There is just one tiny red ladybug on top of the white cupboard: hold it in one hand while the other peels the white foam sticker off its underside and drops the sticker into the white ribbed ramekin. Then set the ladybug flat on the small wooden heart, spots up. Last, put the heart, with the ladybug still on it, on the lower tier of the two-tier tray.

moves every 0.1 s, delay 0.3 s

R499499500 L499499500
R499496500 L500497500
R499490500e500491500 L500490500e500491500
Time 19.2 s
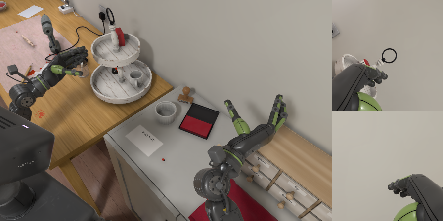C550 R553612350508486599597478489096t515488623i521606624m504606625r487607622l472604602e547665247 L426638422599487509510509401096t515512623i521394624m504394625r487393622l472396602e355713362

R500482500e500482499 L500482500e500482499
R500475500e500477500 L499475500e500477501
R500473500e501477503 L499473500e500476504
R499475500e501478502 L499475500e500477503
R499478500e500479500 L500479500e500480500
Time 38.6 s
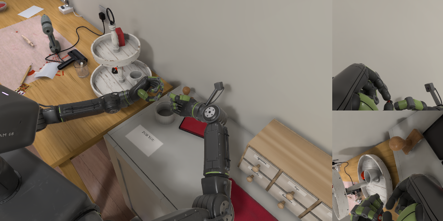C550 R502670414410486541514580558000t518537606i519557608m506543575r490540566l479539559e531670304 L497669417593501464471560425000t517465607i519446609m507457567r490459560l478460554e377680389

hold
R500499498
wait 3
R498497499
R496495499
R495494499
R493494499
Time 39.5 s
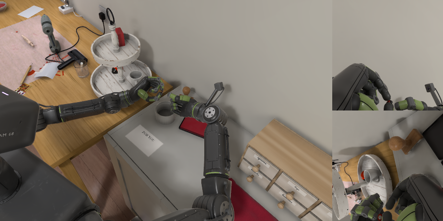C550 R502671414410486541514580558000t518537606i519557608m506543575r490540566l479539559e531670304 L498670417593501464471560425000t517465607i519446609m507457567r490459560l478460554e378680389

R493496499500500501500
R495498500
R497499500
hold
hold
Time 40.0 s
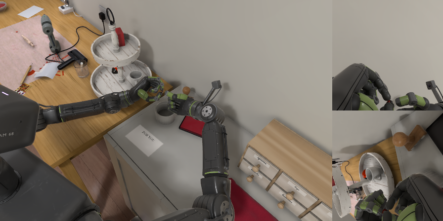C550 R499668414410486541514580558000t518537606i519557608m506543575r490540566l479539559e531670304 L498670417593501464471560425000t517465607i519446609m507457567r490459560l478460554e378680389

hold
R499499499
R499500499499500499500
R498500499
R498500500
R498500500
R498500499
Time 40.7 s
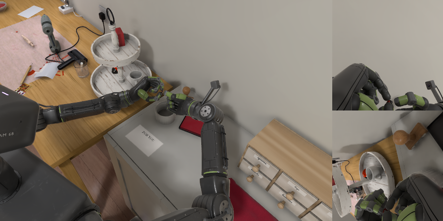C550 R499669414410486541514580558000t518537606i519557608m506543575r490540566l479539559e531670304 L498670417593501464471560425000t517465607i519446609m507457567r490459560l478460554e378680389

R498500499
R498500499
R498499500
R498499500
R498500500
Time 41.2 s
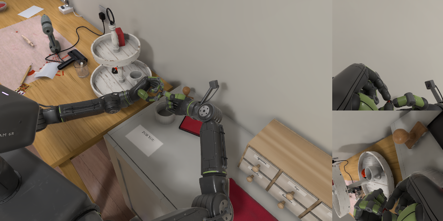C550 R498669414410487541514580558000t518537606i519557608m506543575r490540566l479539559e531670305 L498670417593501464471560425000t517465607i519446609m507457567r490459560l478460554e378680389

R498500499
R498500499
R500499499
hold
R500498499
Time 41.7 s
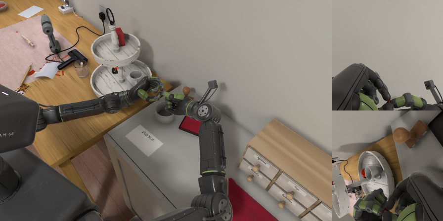C550 R497670415410487541514580558000t518537606i519557608m506543575r490540566l479539559e530671305 L498670417593501464471560425000t517465607i519446609m507457567r490459560l478460554e378680389

hold
hold
hold
hold
R499499499
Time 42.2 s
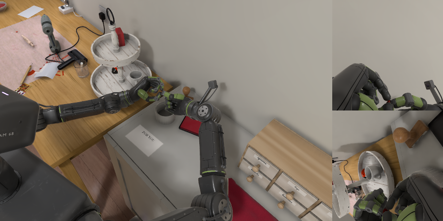C550 R497670415410487541514580558000t518537606i519556608m506543575r490540566l479539559e530671305 L498670417593501464471560425000t517465607i519446609m507457567r490459560l478460554e378680389

R498499499501500500500
hold
R500498499500500500500
R500498499t500500501
hold
hold
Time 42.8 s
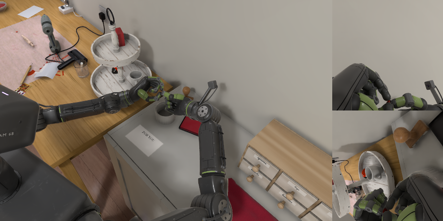C550 R497670415410486541514580558000t518537606i519556607m506543575r490540566l479539559e530671305 L497670417593501464471560425000t517465607i519446609m507457567r490459560l478460554e377680389

hold
hold
R499499499501500500500
R499498499
hold
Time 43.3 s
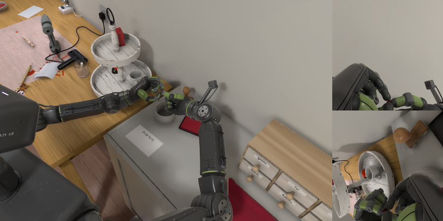C550 R497669415410487541514580558000t518538606i519556607m506543575r490540566l479539559e530671305 L498670417593501464471560425000t517465607i519446609m507457567r490459560l478460554e377680389

Rt499499500
hold
hold
Ri500500501
hold
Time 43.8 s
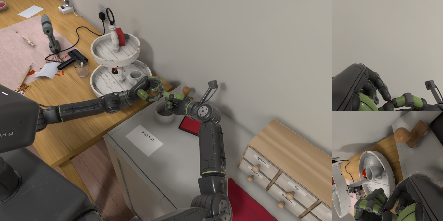C550 R497669415410486541514580559000t518538606i519557607m506543575r490540566l479539559e530671305 L497670417593501464471560425000t517465607i519447609m507457567r490459560l478460554e377680389

R498498500
hold
R500499499
Rt501500500i500500499
hold
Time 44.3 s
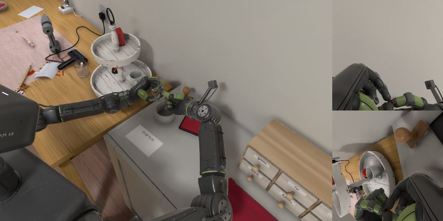C550 R497669415410486541514580559000t517537606i519557608m506543575r490540566l479539559e530671305 L497670417593501464471560425000t517465607i519447608m507457567r490459560l478460554e377680389

hold
hold
Rt500500501
hold
hold
R501499498 Lt501497498
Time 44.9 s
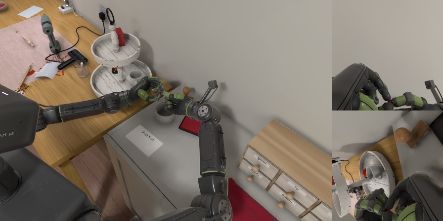C550 R497669415410486541514580559000t518537606i519557607m506543575r490540566l479539559e530671305 L498670417593501464471560425000t517465607i519447608m507457567r490459560l478460554e378680389

R504500496
R506500494 Lt500497499i500502499
R507500494
R507501494
R505501495
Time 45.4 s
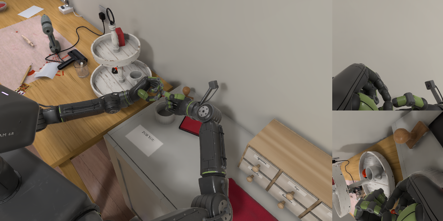C550 R498669414410486541514580559000t518537607i519557607m506543575r490540566l479539559e530671304 L498670417593501464471560425000t518463605i520449607m507457567r490459560l478460554e378680389

Li500502499
hold
hold
R503498497t500492499i499508500 L497494501501501503500i500501500m500500501l501500500
R508498495 L496490502502501507500t500502500i499496500m500500502r500500502l501500502
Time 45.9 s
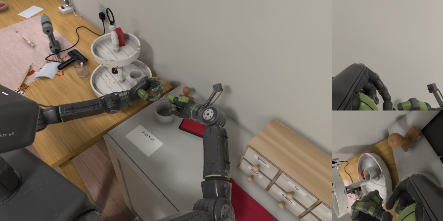C550 R501670412410486541515580559000t518537607i519557607m506543575r490540566l479539559e531671302 L498670417593501464471560425000t517462606i519449607m507457567r490459560l478460554e378680389

R513497491 L497488503503502512500t500507501i499489501m500499504r501502503l501501504
R516496488t500497500 L500489502504503516500t500509502i498486500m500499504r501502504
R517495486 L502490503504503518500t500508502m500499504r500501503
R516494484 L503494503504503519500t500504500l500500502
R514493483 L504495503504504519500r500499501
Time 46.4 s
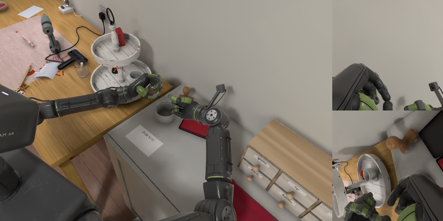C550 R504670410410486541514580559009t518530606i518564608m506543575r490540566l479539559e532671301 L497667418592511463463558427000t517464606i519446607m507457569r490459562l479461556e374674393

R513493483 L505495503505504518500m500501501r500499501
R512493482 L506496503505503518500
R511492481 L506498503504503519500r500500501
R510492481 L506498503504503519500
R510492481 L507498503505503519500
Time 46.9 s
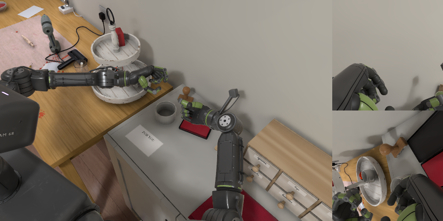C550 R513667402410486541515580559010t518529606i518565608m506543575r490540566l479539559e536670294 L498665420580544459441547434011t517471606i517435607m507456573r490460565l479461560e374646406

R509491481 L507499503505503519500
R508491480 L507500503505503519500
R508492480500500501500 L508500503505503519500
R508491480 L508500503505503519500e548464475
R507491481 L509500502505503519500e540481480
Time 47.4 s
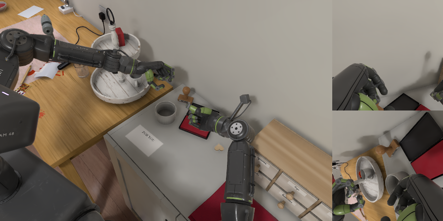C550 R518663392410486541515580559010t518529606i518565608m506543575r490540566l479539559e540669285 L502665422559570460425529441010t517471606i517435607m507457574r490460566l479461560e389611407

R505491481 L510500500504503518500e534494485
R504493485 L510501499503502514500e527501489
R502494489 L508501498502501509500e520504492
R500496494 L504500499501500504500e511503495
Le505502498
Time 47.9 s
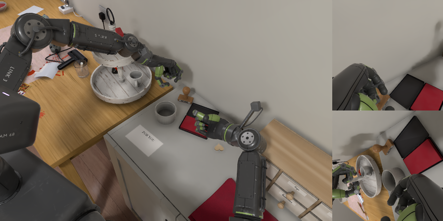C550 R523659382410486541514580559010t518529606i518565608m506543575r490540566l479539559e542667275 L506665424529589464415506447010t517471606i517435607m507457574r490460566l479461560e411595396

hold
hold
hold
hold
L496502499501501502500
